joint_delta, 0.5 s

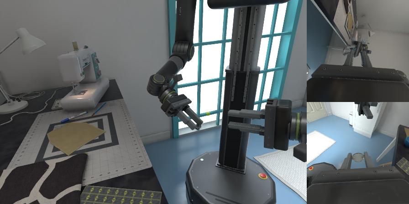R joints -3 4 81 67 -69 76, 424 -94 856, 28 82 -49, 96 -22 17, 37. L joints 25 3 45 87 -91 -21, 496 26 935, -11 -99 -12, -2 -11 99, 25. Torso joints 889. Camera 969 60 1193, -79 -46 -41, -47 88 -7

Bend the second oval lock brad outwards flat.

R630461405374324502463 L392466476597609360500
